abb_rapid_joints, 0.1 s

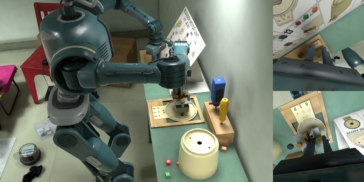R joints 95 19 -108 97 -88 73 83, 436 -38 904, 1 0 -100, 11 99 0, 26. L joints 68 64 -88 118 72 -79 10, 374 267 852, 0 1 -100, -72 -69 0, 25. Torso joints 406. Base. Camera 217 -1039 1734, 2 78 -63, 99 -8 -7
T_ROB_R: MoveAbsJ [94.6,19.0,-108.2,96.7,-87.8,73.0,83.2], vmax, fine, tool0;
T_ROB_R: g_MoveTo 25.7;
T_ROB_L: MoveAbsJ [68.0,63.9,-88.3,118.3,72.5,-79.1,9.8], vmax, fine, tool0;
T_ROB_L: g_MoveTo 24.6;
Set_torso [406.0];
Set_base [0.0,0.0,0.0];

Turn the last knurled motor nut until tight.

T_ROB_R: MoveAbsJ [94.1,19.3,-107.5,96.8,-88.3,73.3,56.1], vmax, fine, tool0;
T_ROB_R: g_MoveTo 33.7;
Set_base [0.0,-0.1,0.0];
